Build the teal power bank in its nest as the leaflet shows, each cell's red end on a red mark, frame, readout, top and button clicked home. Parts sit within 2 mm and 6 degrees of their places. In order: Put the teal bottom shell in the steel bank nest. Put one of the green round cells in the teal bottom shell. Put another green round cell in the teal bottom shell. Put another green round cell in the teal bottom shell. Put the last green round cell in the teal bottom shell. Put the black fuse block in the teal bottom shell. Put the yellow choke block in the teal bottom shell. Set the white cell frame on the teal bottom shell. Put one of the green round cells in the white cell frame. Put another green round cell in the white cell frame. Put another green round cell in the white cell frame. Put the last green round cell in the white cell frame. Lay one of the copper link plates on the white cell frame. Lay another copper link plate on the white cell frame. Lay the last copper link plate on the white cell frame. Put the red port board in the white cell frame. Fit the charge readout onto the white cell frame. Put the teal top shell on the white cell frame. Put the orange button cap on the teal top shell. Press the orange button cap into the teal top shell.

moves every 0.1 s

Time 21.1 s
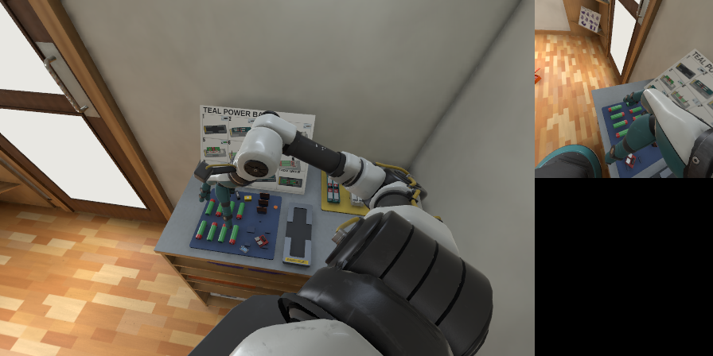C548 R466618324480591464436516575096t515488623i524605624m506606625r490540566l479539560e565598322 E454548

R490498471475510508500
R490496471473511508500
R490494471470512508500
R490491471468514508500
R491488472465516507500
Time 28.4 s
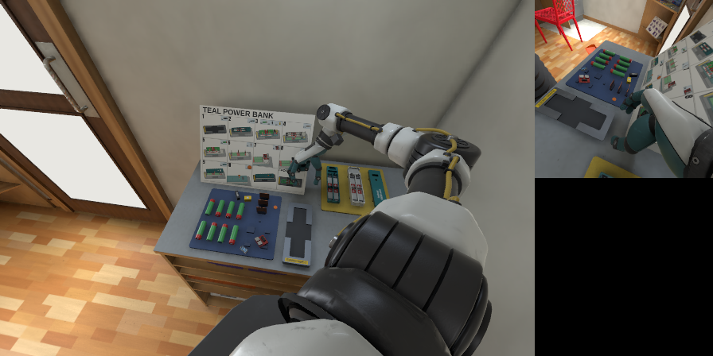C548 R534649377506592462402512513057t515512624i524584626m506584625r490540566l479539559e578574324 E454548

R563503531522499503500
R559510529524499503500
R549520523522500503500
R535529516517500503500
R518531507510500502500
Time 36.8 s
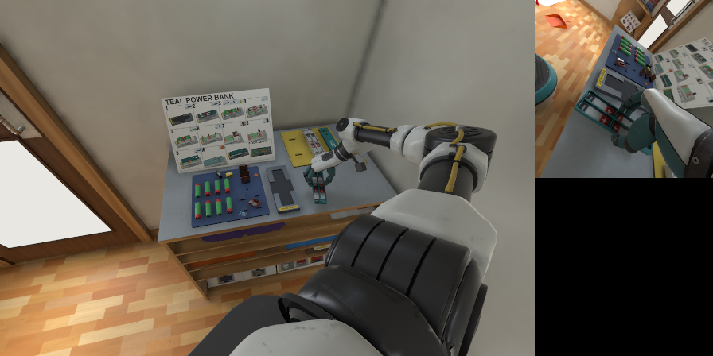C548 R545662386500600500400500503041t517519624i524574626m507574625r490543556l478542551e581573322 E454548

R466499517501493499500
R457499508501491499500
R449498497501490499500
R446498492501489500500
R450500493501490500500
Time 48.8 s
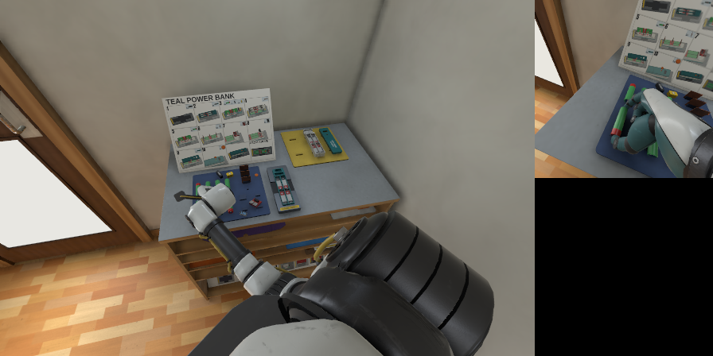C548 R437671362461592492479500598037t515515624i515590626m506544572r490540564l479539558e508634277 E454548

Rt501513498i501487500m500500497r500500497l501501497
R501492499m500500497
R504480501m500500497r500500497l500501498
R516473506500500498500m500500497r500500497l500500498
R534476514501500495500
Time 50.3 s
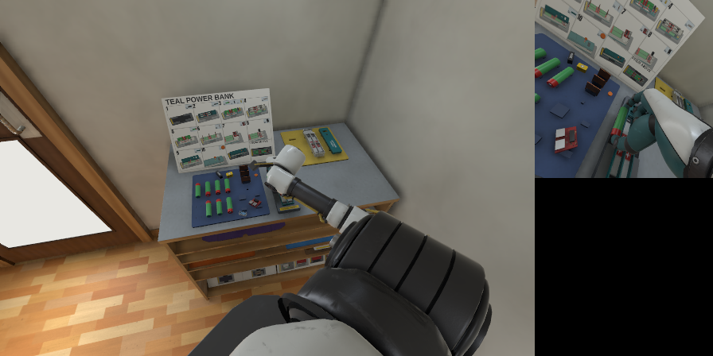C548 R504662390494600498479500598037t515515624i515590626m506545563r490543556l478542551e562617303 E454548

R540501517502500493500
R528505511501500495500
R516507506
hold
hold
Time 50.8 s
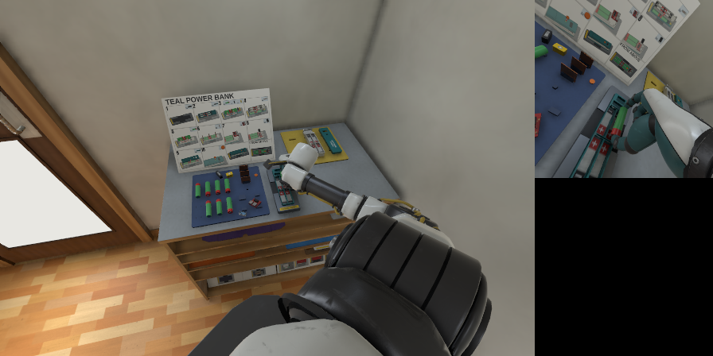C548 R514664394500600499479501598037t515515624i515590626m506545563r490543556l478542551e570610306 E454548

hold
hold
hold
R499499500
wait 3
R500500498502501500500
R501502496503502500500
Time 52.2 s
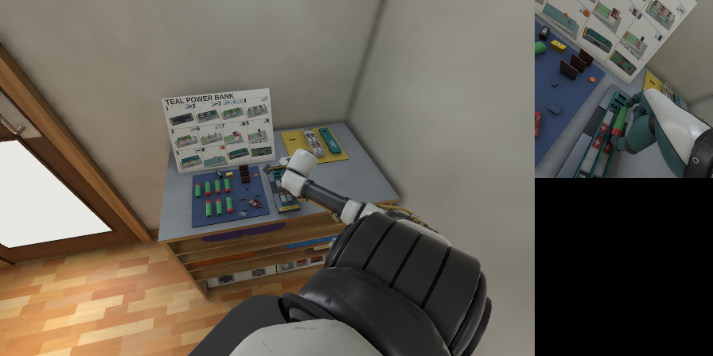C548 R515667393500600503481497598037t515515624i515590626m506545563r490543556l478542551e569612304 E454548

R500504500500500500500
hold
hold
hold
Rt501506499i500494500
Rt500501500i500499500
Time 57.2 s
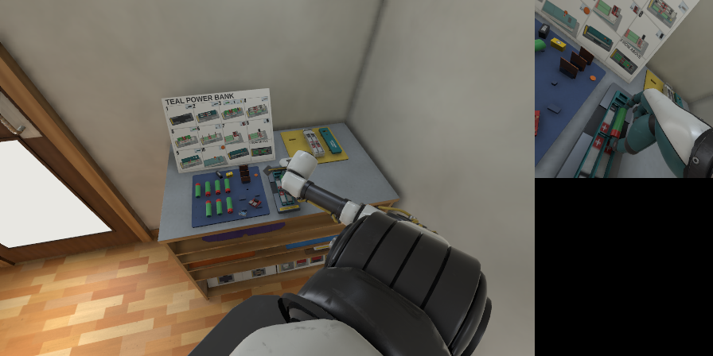C548 R515668393500600503481497598042t515510625i515589626m506545563r490543556l478542551e568613303 E454548

R498493499t501500499
R496482499
R485476498
R468478497t500497500i500500499m500500501r500499501l500500501
R450486495t500493500i500502499m500499505r500498504l500498504
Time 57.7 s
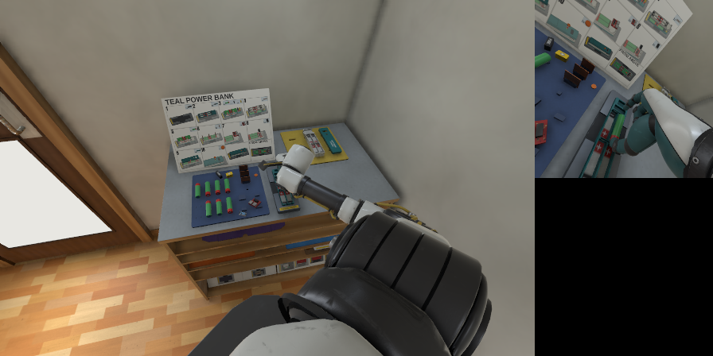C548 R509661393500600503481497598041t516510624i516587626m506545563r490543556l478542551e566613305 E454548

R437493494t499493500i499503499m500498507r500499503l500499503
R431497494499499500500i499503500m500498508r500498506l501499504
R430499494m500500506r500499504
R430498494i500501500m500501504r500500504l501498504
R432499494499500499500t500499500r500501503
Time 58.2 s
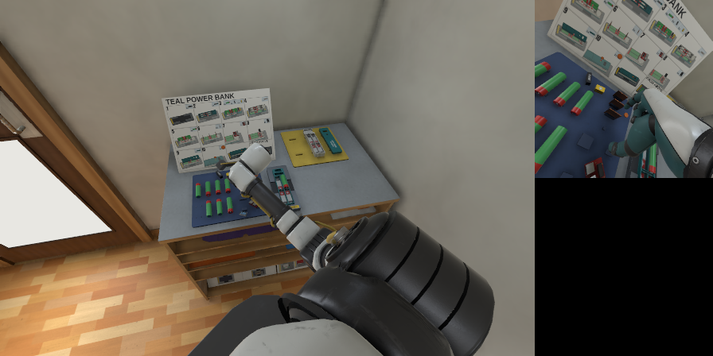C548 R477660390499600502480498598049t515503624i515591625m506543573r490541563l478540556e528628301 E454548

R432498494m500500502r500500502l501499503
R434498493m500500501r500500502
R439499493500499500500l500500501
R448501494r500499501
R462505496
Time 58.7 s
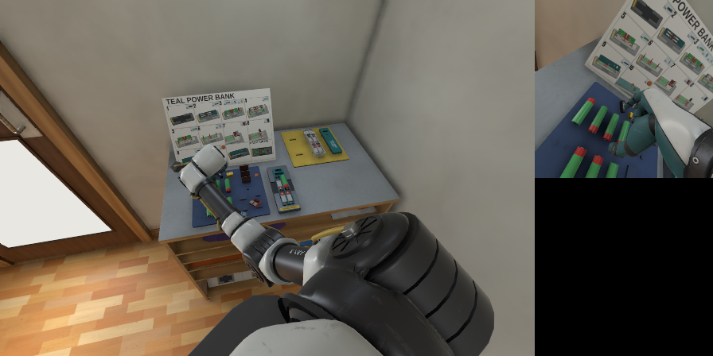C548 R449660388500600500479500598050t515503624i515591625m506543574r490541565l479539559e498624298 E454548

R477512497
R490513498
hold
hold
hold
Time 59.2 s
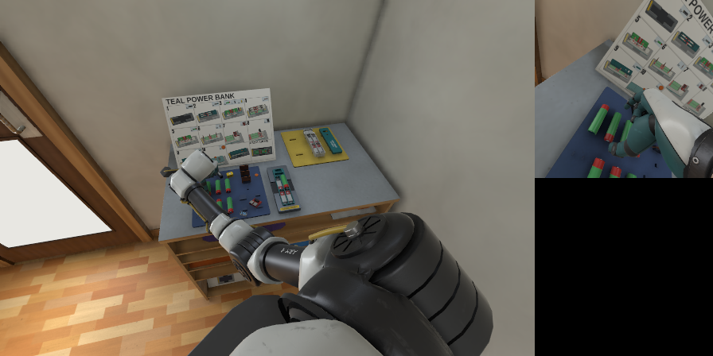C548 R440665387500600501479499598050t515502624i515591625m506543574r490540566l478539559e493622298 E454548

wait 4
R501498498
hold
hold
R500498499
hold
R500501499
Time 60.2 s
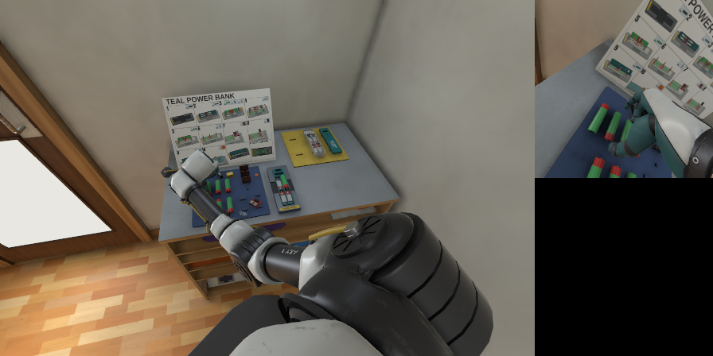C548 R440665387500600501479499598050t515502624i515591625m506543574r490540566l478539559e493622298 E454548

R500506499
R500509499499500500500
R500509499
R500507499
R500507498
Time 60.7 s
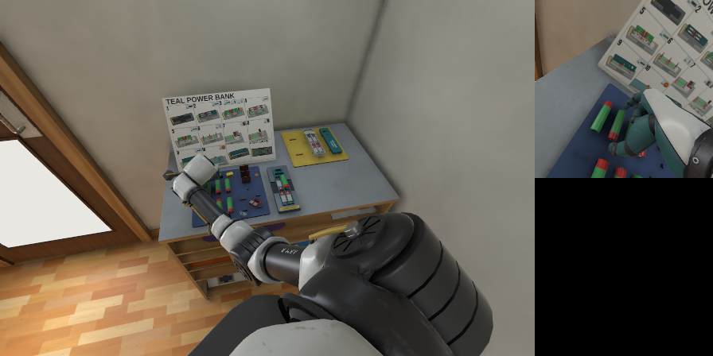C548 R440670387500600500479500598050t515502624i515591625m506543574r490540566l478539559e493622298 E454548

R500505498
hold
hold
hold
Rt500506500i500494500
hold
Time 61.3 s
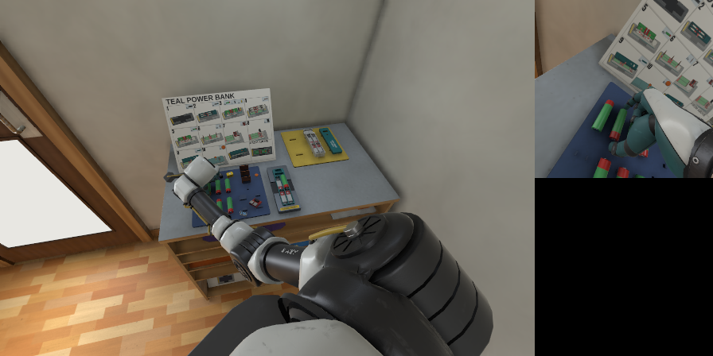C548 R440671387500600500479500598046t515505624i515588625m506543574r490540566l478539559e493622298 E454548

Rt500506500i500494500
Rt500506500i500495500
Rt500501500i500499500
Rt500506500i500493500m500500499r500500499
Rt501512500i501488500m500500497r500500497l501501498
Rt501516499i501484499
R501492499m500500497r500500497l501501497
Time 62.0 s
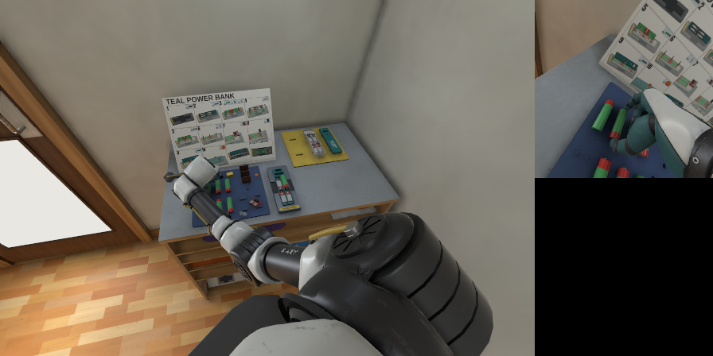C548 R440671387500600500479500598040t515509624i515584625m506544571r490540563l479540557e493622298 E454548

R502481499t501516499m500500497r500500497
R510470500i502484499m500500497l501500498
R524464501m500500497r500500497l500500498
R541467503m500500497l500500498
R556477504
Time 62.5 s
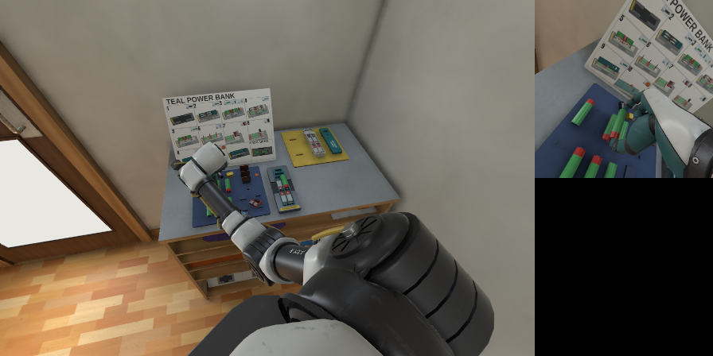C548 R452657388500600500479500598040t515509624i516584625m506544567r490540560l479540554e500624299 E454548

R564488504m500500497r500501497l500501498
R567494505
R568496505
R567498505m500501498r500501499l500501498
R567499505
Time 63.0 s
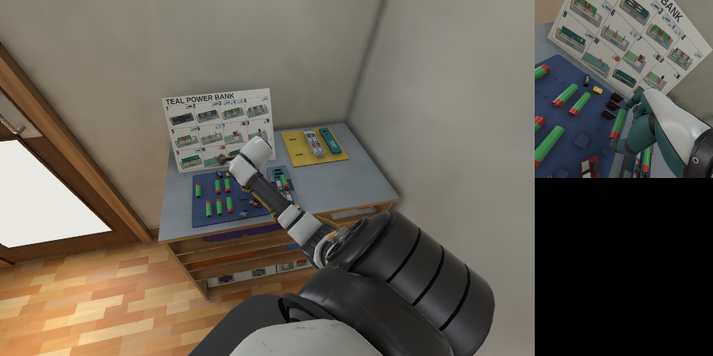C548 R485656391500600500479500598040t515509624i516584625m506544564r490541557l478541552e532626303 E454548

R565498505
R558502504i500485499r500501499
R548509503
R533516502
R518520501
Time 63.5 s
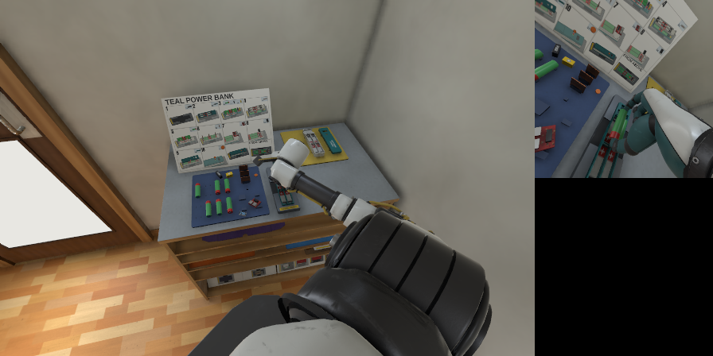C548 R508661393500600500479500598040t515509624i514584625m506545563r490542556l478542551e564613307 E454548

R506517500
R501509499
hold
hold
hold
R499500500
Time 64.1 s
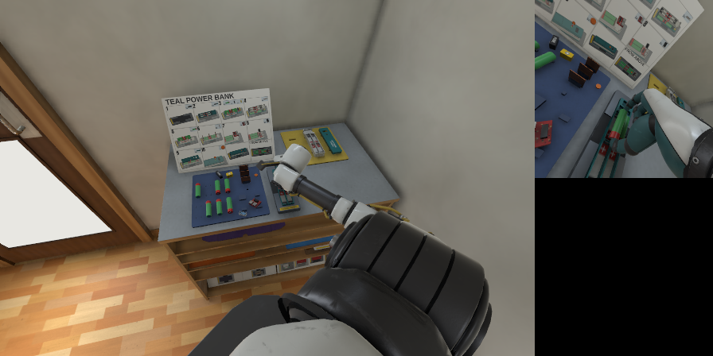C548 R509664393500600500479500598040t515509624i514584625m506545563r490542556l478542551e564614305 E454548

R499502500
R499503499
R499502499
R499503499
R499503499
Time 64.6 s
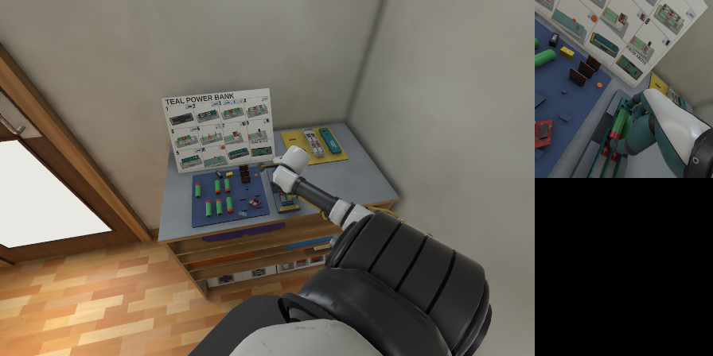C548 R509667393500600500479500598040t515509624i514584625m506545563r490542556l478542551e563616304 E454548

R499503499
R499502500
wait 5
R499499499
hold
hold
hold
Rt500512499i501488499
Rt500504500i500496500
Rt500499500i500501500
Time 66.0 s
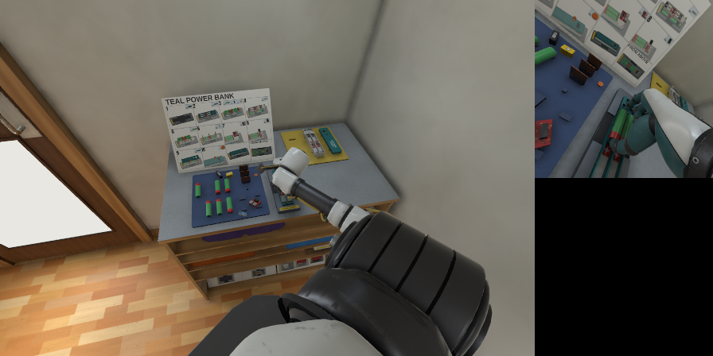C548 R509668393500600500479500598041t515509624i514584625m506545563r490542556l478542551e562617304 E454548

Rt500497500i500503500
Rt500495500i500505500
Rt500494500i500507500m500499505r500500503l500499504
Rt500496500i500505500m500498507r500499504l500499503
Ri501502500m500498508r500498508l501498506
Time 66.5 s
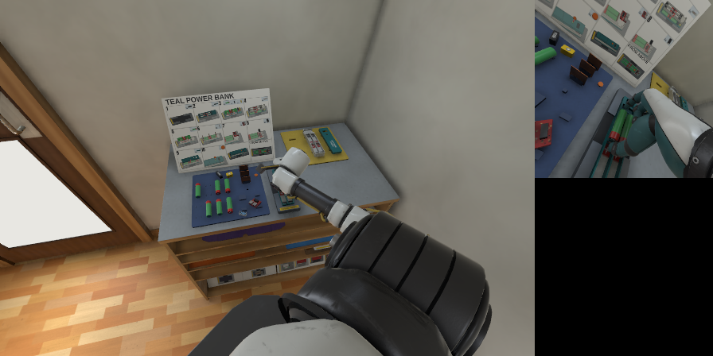C548 R509668393500600500479500598050t515502624i514592625m506543567r490542558l478541553e562617304 E454548

R499497500m500500506l500499503
R496487499m500501504l500500503
R491477498r500500502l500500502
R474477496501500498500r500500502
R455484495501500496500m500500501l501499502
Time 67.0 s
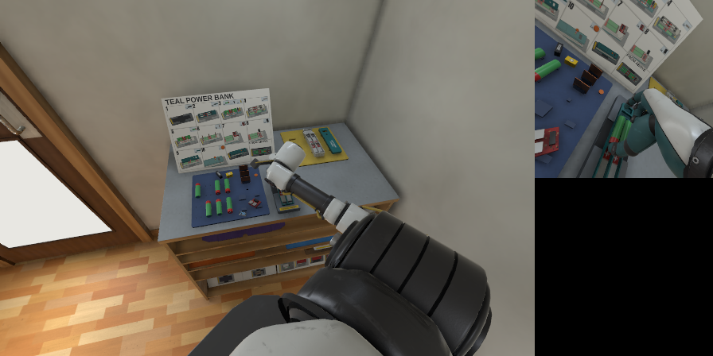C548 R502661393501600501479500598050t515502624i515592625m506544573r490540565l478540558e560617305 E454548

R436492493501500495500
R429496492501500495500
R427499491501500495500
R428499491501500494500
R428498491502500494500
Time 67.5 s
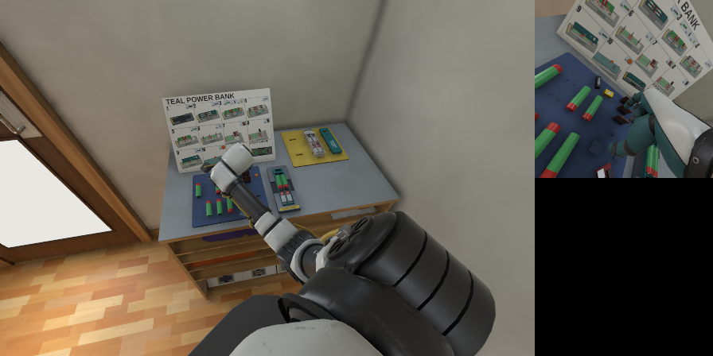C548 R469660389510599502479500598050t515502624i515592625m506543574r490540566l479539559e518628300 E454548

R428498491502500495500
R430498491502500495500
R432499492501500495500
R440500492501500496500
R451502493502500497500
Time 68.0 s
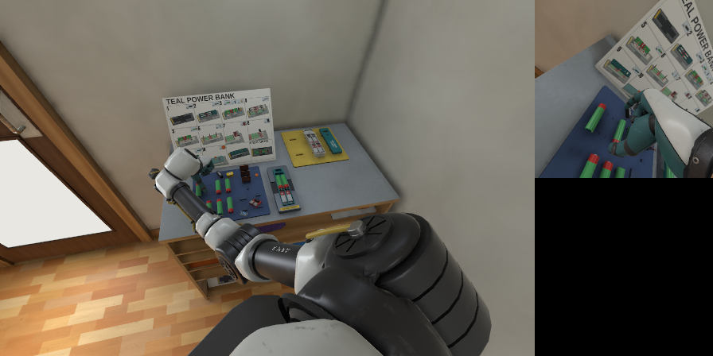C548 R437660386519598504479500598050t515502624i515592625m506543574r490540566l479539559e486618298 E454548

R468509495501500498500
R482514496
R493511498
hold
hold
hold
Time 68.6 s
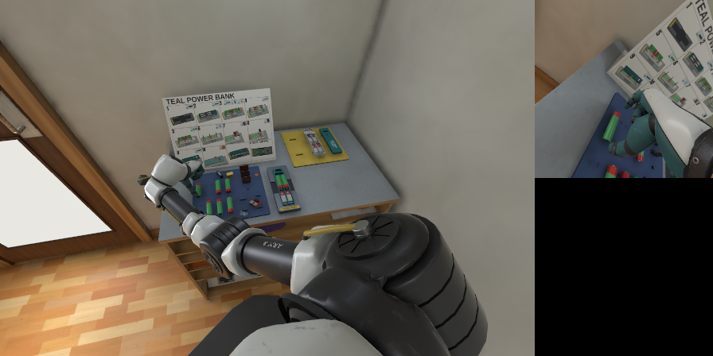C548 R430665385520598504479500598050t515502624i515592625m506543574r490540566l479539559e479612299 E454548

hold
hold
hold
R501498498
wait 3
R500503499501499499500
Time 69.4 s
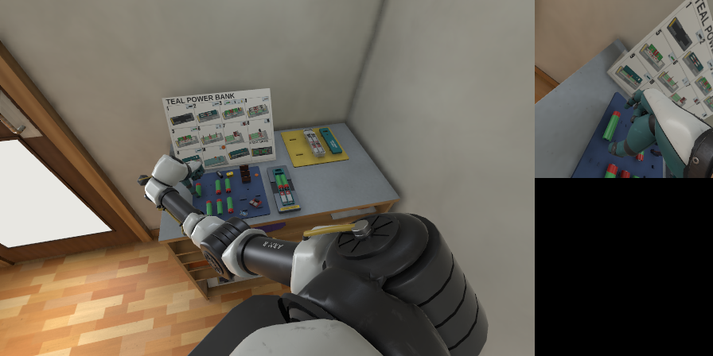C548 R430665385520598504479500598050t515502624i515592625m506543574r490540566l479539559e479613299 E454548

R501508499
R501510498
R501509499
R500507499
R500505499
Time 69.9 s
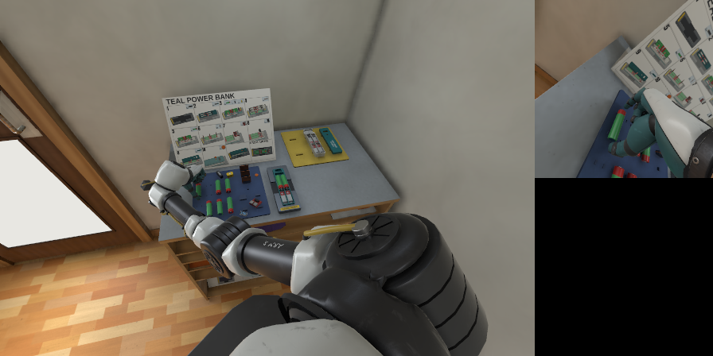C548 R430670385521598505478500598050t515502624i515592625m506543574r490540566l479539559e479612299 E454548

R500502499
hold
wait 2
Rt500505500i500495500
hold
Rt500505500
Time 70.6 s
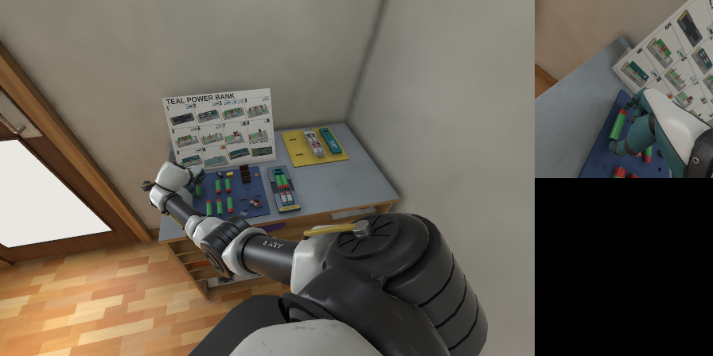C548 R430671385521598505478499598045t515505624i515588625m506543574r490540566l479539559e479612299 E454548

Rt500505500i500495500
Ri500495500
Rt500499500
Rt500504500i500496500
Rt501510500i501491500m500500497r500500497l500501498
Rt501517499i501487499l501500497
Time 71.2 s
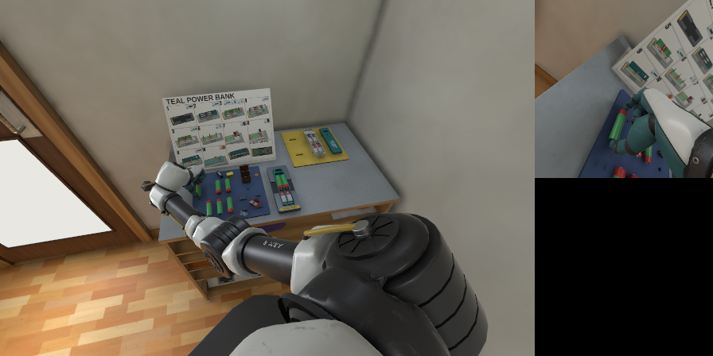C548 R430671385521598505478500598041t515508624i515584625m506543574r490540566l479539559e479612299 E454548

Rm500500497l501500497
R501492498t501516499i501485499m500500497r500500497l501500498
R502481498m500500497l500500498
R512471498m500500497r500500497l500500498
R528467496m500500497r500500497l500500498
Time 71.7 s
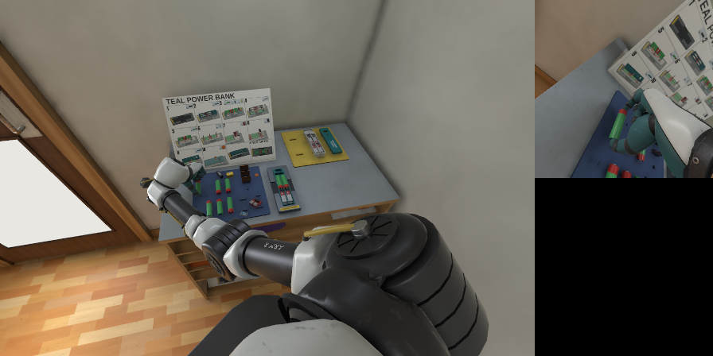C548 R432665385521598505478499598040t515509625i515584625m506544568r491540561l479539555e481614298 E454548

R546473495
R559483494m500500497r500501497l500501498
R567493493
R569497493m500500497
R569498493m500501498r499501499l500501499
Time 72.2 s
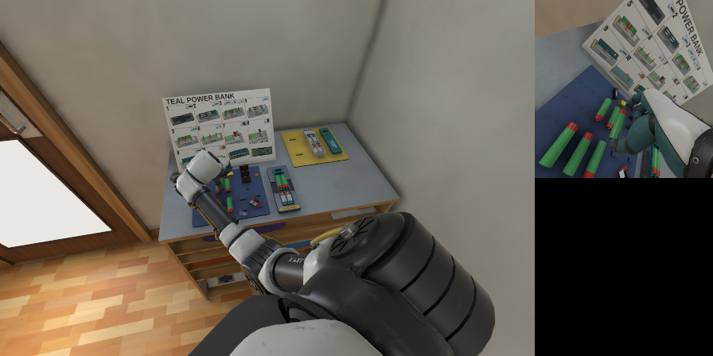C548 R460658382520598505478499598040t515509625i515584625m506544565r491541557l479540552e502628293 E454548

R569498493
R569499493
R569498493r500501499l500501499
R568498493
R566498493
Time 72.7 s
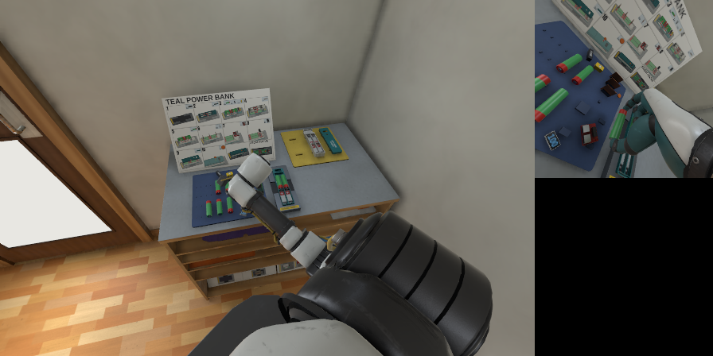C548 R494658379520598505478499598040t515509625i515584625m506545563r490542556l478542551e539630293 E454548

R561499493
R552501494
R538505496
R522512497
R510513498499501500500
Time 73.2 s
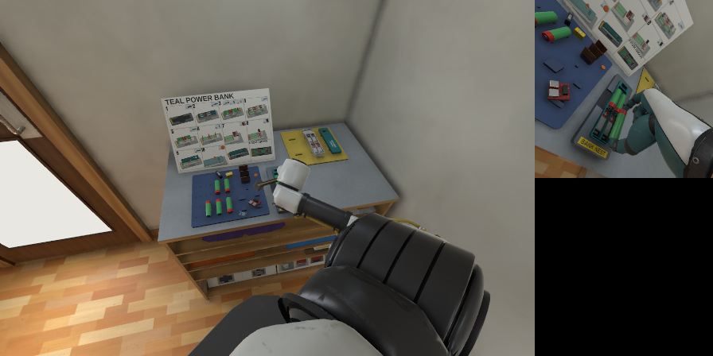C548 R517661377520598505478499598040t515509625i515584625m506545563r490542556l478542551e572614297 E454548

hold
hold
R499499500
hold
hold
hold
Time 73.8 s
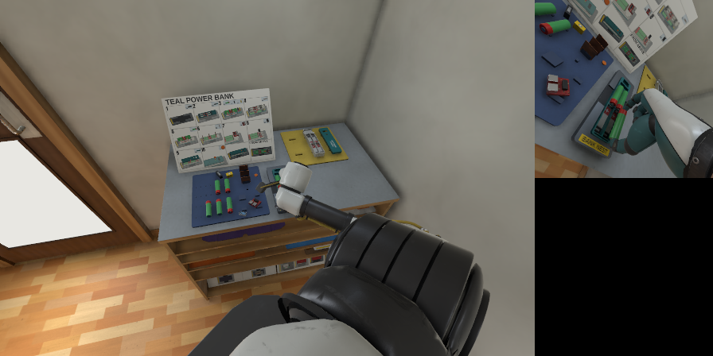C548 R518663377520598504479500598040t515509625i515584625m506545563r490542556l478542551e573614296 E454548

R498499500
R497499500
hold
hold
hold
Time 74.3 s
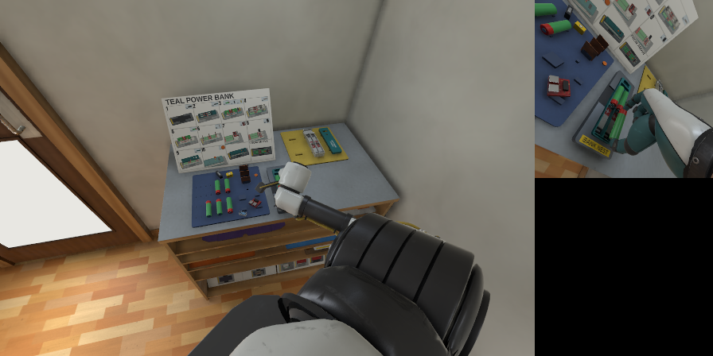C548 R518663377521598504479500598040t515509625i515584625m506545563r490542556l478542551e572615296 E454548

R500500499505499501500
R500502498510498502500
R500504497512498502500
R500503497510498502500
R499503498506499501500
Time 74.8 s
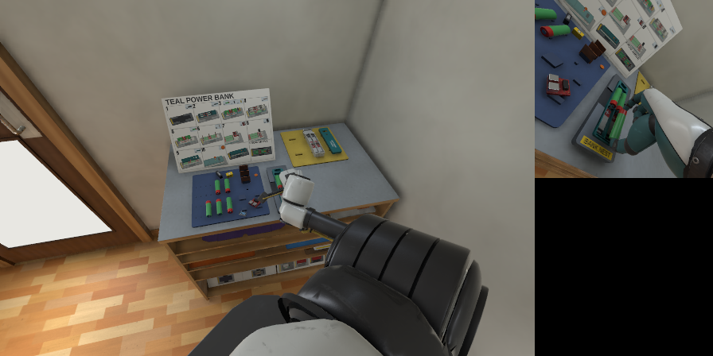C548 R518665377517597519477485596040t515509625i515584625m506545563r490542556l478542551e574616290 E454548

R499503499
R498502499
R499501499
R499501499
hold
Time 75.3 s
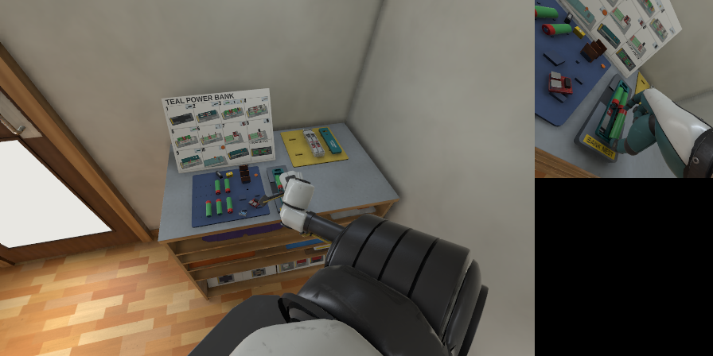C548 R518666377517596520477484596040t515509625i515584625m506545563r490542556l478542551e574617288 E454548

R499499499
hold
R499499499
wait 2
Rt500508500i500492500
Rt500499500i500499500
Rt500498500i500502500
Rt500496500i500504500
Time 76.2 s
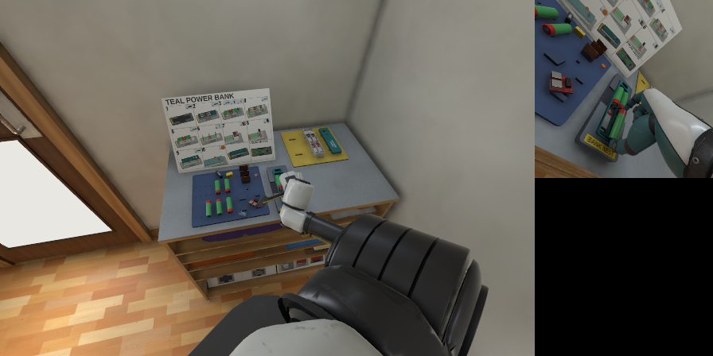C548 R518667377517596520477484596043t515507625i515586626m506545563r490542556l478542551e574617288 E454548

Rt500494500i500506500m500499503r500499502l500499501
Rt500495500i500506500m500500506r500497503l501497503
Rt500497500i500503500m500498507r500499506l500499504
Rm500500506r500499504l500499503
R496495499m500500505r500500503l500499506
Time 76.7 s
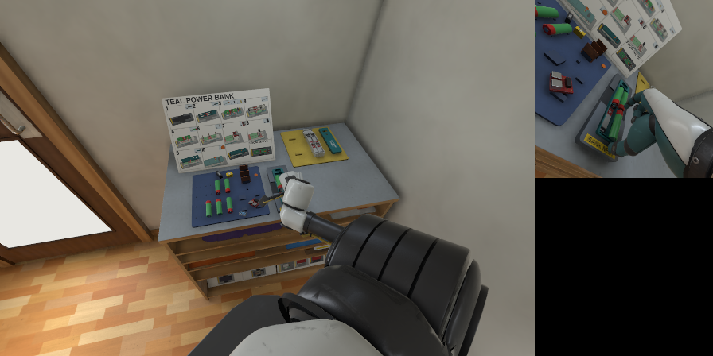C548 R518666377517596520477484596050t515502625i515592626m506543571r490540562l478540555e574617288 E454548

R490489498r500500502
R476487496498500500500m500500502r500500502
R458492494497501499500m500500501r500500502
R442496492496501499500m500500501r500500502
R432499490495501499500r500500502
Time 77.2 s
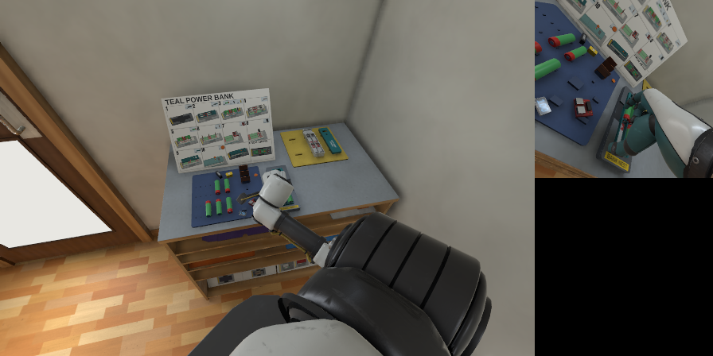C548 R500663374518597516478488597051t515502625i515592626m506544574r490540565l478539559e555629285 E454548

R429499490494500499500l501500500
R429499490494500499500
R435498491495501499500
R443498491496501499500
R457500493497500499500
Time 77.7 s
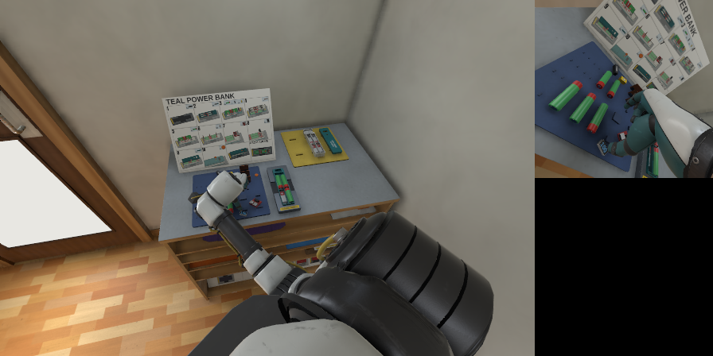C548 R469663369520598507479498598051t515502625i515592626m506544574r490540566l479539559e514635280 E454548

R469504494498500500500
R482504496499500500500
R492502498
hold
hold
hold
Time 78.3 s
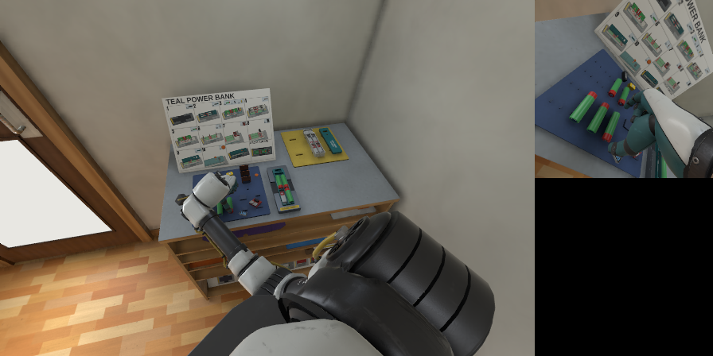C548 R463665368520598505478499598051t515502625i515592626m506544574r490540566l479539559e505633279 E454548

hold
hold
R501498498
hold
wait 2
R500504499
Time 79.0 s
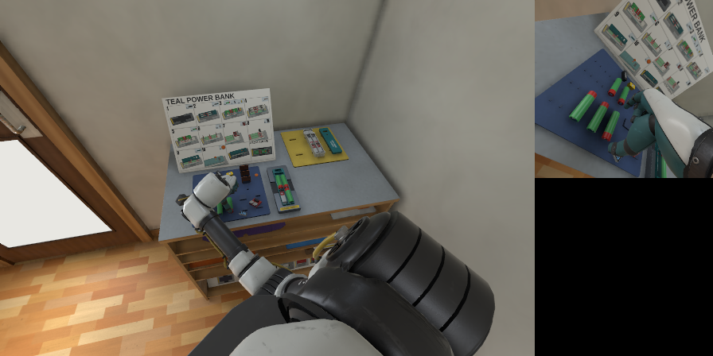C548 R463665368520598505478499598051t515502625i515592626m506544574r490540566l479539559e506633279 E454548

R500509498
R500511498499501500500
R500509498
R499507499
R500506499
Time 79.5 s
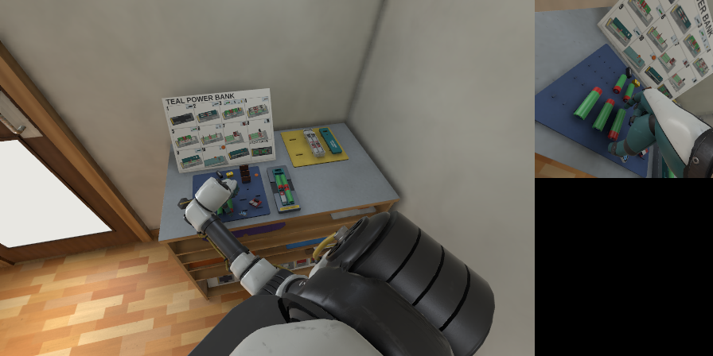C548 R463670367520598504479500598051t515502625i515592626m506544574r490540566l479539559e506633279 E454548

R499503499
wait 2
R500498499
hold
Rt500504500i500496500
hold
Rt500504500i500496500
